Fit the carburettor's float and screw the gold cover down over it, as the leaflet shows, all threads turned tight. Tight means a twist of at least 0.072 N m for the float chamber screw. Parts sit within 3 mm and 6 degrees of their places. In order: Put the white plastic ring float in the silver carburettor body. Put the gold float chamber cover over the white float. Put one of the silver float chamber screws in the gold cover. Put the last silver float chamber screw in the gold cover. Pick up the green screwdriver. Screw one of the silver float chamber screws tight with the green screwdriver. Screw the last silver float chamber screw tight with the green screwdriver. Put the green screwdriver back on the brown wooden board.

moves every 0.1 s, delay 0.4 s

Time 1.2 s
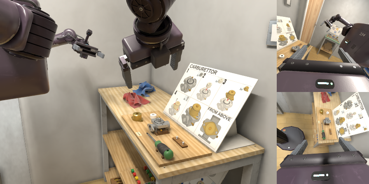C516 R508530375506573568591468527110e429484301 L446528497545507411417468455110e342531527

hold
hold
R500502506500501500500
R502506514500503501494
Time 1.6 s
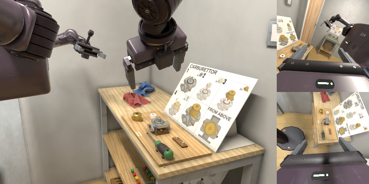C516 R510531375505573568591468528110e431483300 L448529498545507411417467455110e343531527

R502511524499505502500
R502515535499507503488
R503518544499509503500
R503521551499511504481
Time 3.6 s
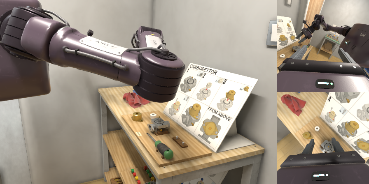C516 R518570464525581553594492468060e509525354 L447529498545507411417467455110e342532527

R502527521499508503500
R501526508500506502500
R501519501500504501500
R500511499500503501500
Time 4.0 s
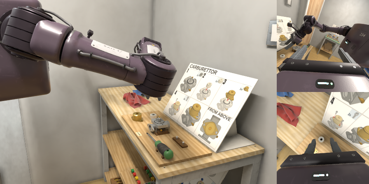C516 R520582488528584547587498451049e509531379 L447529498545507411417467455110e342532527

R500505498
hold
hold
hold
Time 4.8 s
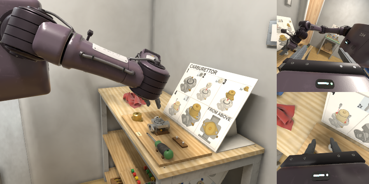C516 R520593493530585543583500444049e507535387 L447529498545507411417467455110e342532527

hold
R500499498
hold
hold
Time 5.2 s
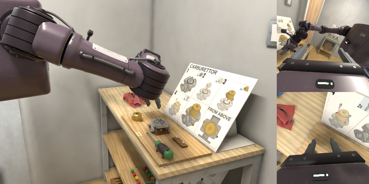C516 R520593493530585543583500444049e507535387 L447529498545507411417467455110e342532527

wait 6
R502500494499498501500
R504501488497495502500
R508502480494491503500
R511504474492488504500
R511504474492489504500
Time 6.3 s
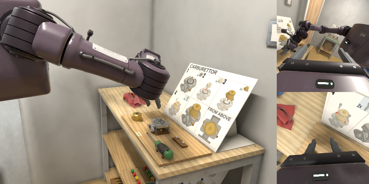C516 R520593492530585543583500444049e507535387 L447529498545507411417467455110e342532527

R510503478493490504500
R506502485495493503500
R504501490497496501500
R501500494
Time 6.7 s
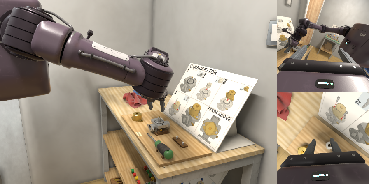C516 R524594485520590539589500455049e508533383 L447529498545507411417467455110e342532527

hold
hold
R500500499
hold
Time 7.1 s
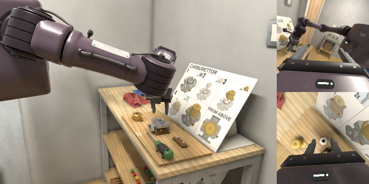C516 R527595478513593534594500465049e509531381 L447529498545507411417467455110e342532527

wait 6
R500504499
R500511499
R499518499
R499520499
R500516499
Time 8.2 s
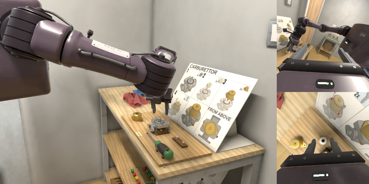C516 R527596478513593534594500465049e509531381 L447529498545507411417467455110e342532527

R500510498
hold
hold
R500499499
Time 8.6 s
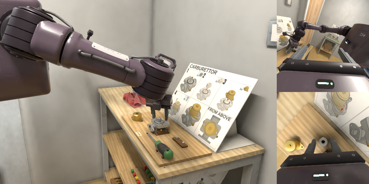C516 R527603478513593533594500465049e508533381 L447529498545507411417467455110e342532527

R500499499500500500479
hold
hold
hold
hold
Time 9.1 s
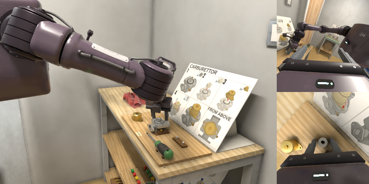C516 R527605478513593533594500465049e508534381 L447529498545507411417467455110e342532527

R499499499500500500495
hold
hold
hold
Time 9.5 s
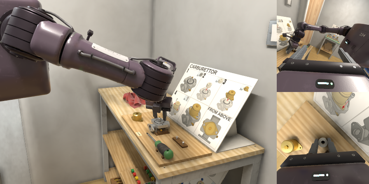C516 R527605478513593533594500465031e508534381 L447529498545507411417467455110e342532527

R500494498
R500487498
R500475499
R499466497500501500500
R499461488500506500500e506482495
R497463478500512500500e509473485
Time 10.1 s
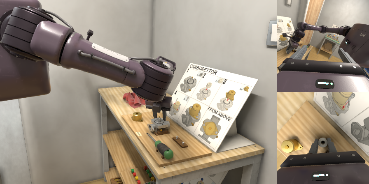C516 R527604478513593533594500465031e508534381 L447529498545507411417467455110e342532527

R496476468500518500500e508475480
R495492461500522501500e505482476
R495500464500520501500e503486479
R496501472500516500500e502488485
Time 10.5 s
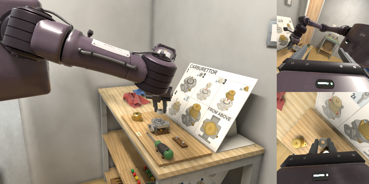C516 R527593477513593533593500463031e510528379 L447529498545507411417467455110e342532527

R498503483499510500500e501492495
R499505492499504500500e501495499
R499504497
hold
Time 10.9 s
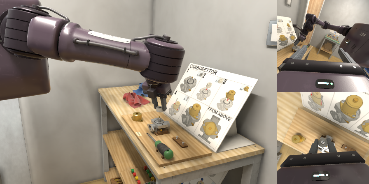C516 R525585461523593528577500436031e513519369 L447529498545507411417467455110e342532527

hold
hold
hold
hold
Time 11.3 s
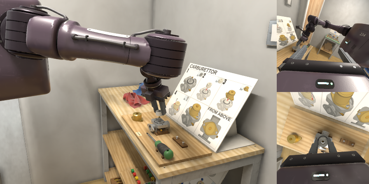C516 R524587457526593525571499429031e513517367 L447529498546507411417467455110e342532527

hold
R499505499
R499510499
R500513499
R500514498
R499512498
R500508499
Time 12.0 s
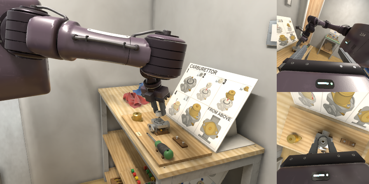C516 R524588457525593525571500430031e513517367 L447529498545507411417467455110e342532527

R500504499
hold
hold
hold
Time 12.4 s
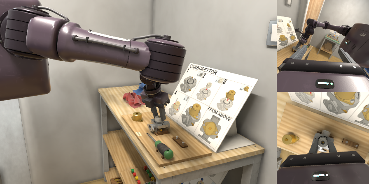C516 R524594457525593525571499430031e513520367 L447529498545507411417467455110e342532527

R499500499500500500513
hold
hold
hold
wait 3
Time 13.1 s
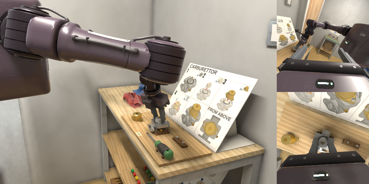C516 R524595457526593525571499430031e512520367 L447529498545507411417467455110e342532527

hold
R500492499501500500506
R499486500501500500516
R493481507501496499500
R484480518502491498500
R475488530503485497500
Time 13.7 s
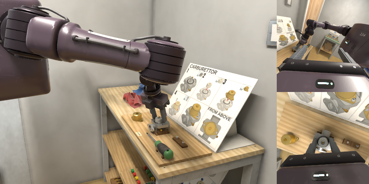C516 R524595457525593525571499430044e512520367 L447529498545507411417467455110e342532527

R467498539505481497500
R466503541506480497500
R468504538505481497500
R473503530505484498500
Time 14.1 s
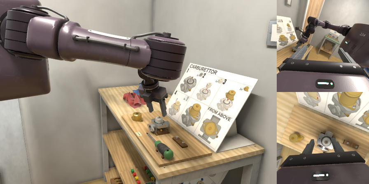C516 R521588461525592529575500434060e513518368 L447529498545507411417467455110e342532527

R479501523504488499500e498502513
R486500515503492500500e499499509
R492500508502495500500
R496500503
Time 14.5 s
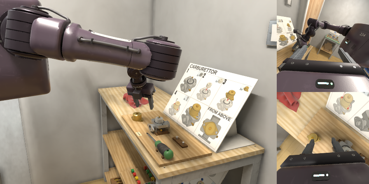C516 R507588479519589541591499459060e512521378 L447529498545507411417467455110e342532527

hold
hold
hold
hold
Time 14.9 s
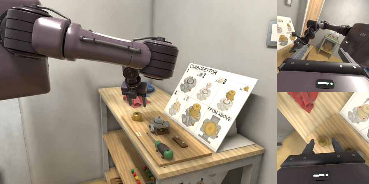C516 R500589487514587547596500472060e512521382 L447529498545507411417467455110e342531527

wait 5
R500504498
R500510498
R500518498
R500524499
R500524499
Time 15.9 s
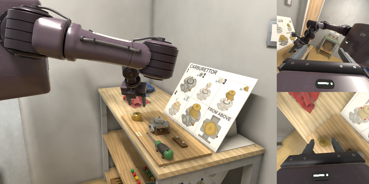C516 R500589488514587548596500472060e511521383 L447529498545507411417467455110e342531527

R500521498
R499514498
R499508498
R500503499
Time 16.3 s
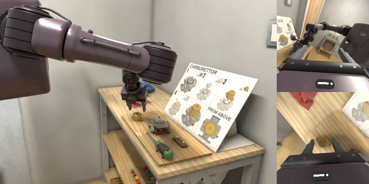C516 R500595487514587548596500472060e511525383 L447529498545507411417467455110e342531527

hold
hold
R500499499501500500477
hold
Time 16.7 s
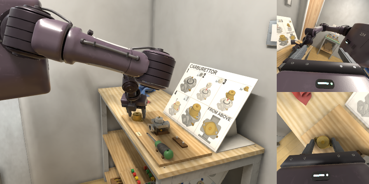C516 R500604487514587548596500472060e510528382 L447529498545507411417467455110e342531527

hold
hold
hold
hold
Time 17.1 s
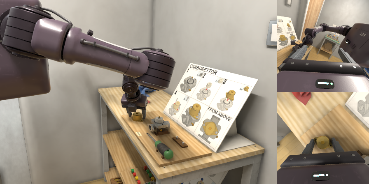C516 R500604487514587548596500472060e510528382 L447529498545507411417467455110e342531527

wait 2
R500494498500500500490
R500488498
R500480499
R499474499
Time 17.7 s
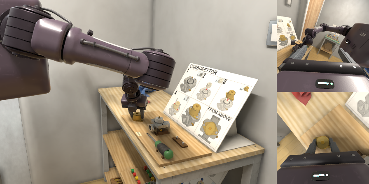C516 R500604487514587548596500472043e510528382 L447529498545507411417467455110e342531527

R499474499
R500477499
R499484499
R500490499
